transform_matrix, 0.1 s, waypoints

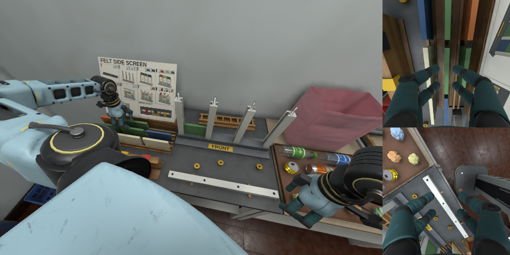R 346 -124 238, 0 0 -100, -100 0 0, 42, tips 18 -29 131, 19 29 131, -19 29 131, -19 -29 131. L 226 591 131, 0 0 -100, 86 50 0, 23, tips 18 19 132, 19 -20 131, -19 -20 131, -19 20 131. Base. Head 41 52. Camera 109 50 664, 46 40 -79, 65 -76 0
right matrix: 0.004 -1.000 0.001 0.346 -1.000 -0.004 -0.005 -0.124 0.005 -0.001 -1.000 0.238; gripper: 0.042; thumb: 0.018 -0.029 0.131; index: 0.019 0.029 0.131; middle: -0.019 0.029 0.131; ring: -0.019 -0.029 0.131
left matrix: -0.504 0.864 0.001 0.226 0.864 0.504 0.000 0.591 -0.001 0.001 -1.000 0.131; gripper: 0.023; thumb: 0.018 0.019 0.132; index: 0.019 -0.020 0.131; middle: -0.019 -0.020 0.131; ring: -0.019 0.020 0.131
base: 0.000 0.000 0.000
head: 0.707 0.913

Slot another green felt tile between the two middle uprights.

right matrix: 0.016 -1.000 0.006 0.346 -1.000 -0.016 -0.012 -0.124 0.012 -0.006 -1.000 0.238; ring: -0.019 -0.030 0.131
left matrix: -0.504 0.863 0.001 0.226 0.863 0.504 0.001 0.591 0.001 0.001 -1.000 0.131; thumb: 0.018 0.020 0.132
base: -0.001 0.000 0.001
head: 0.703 0.912
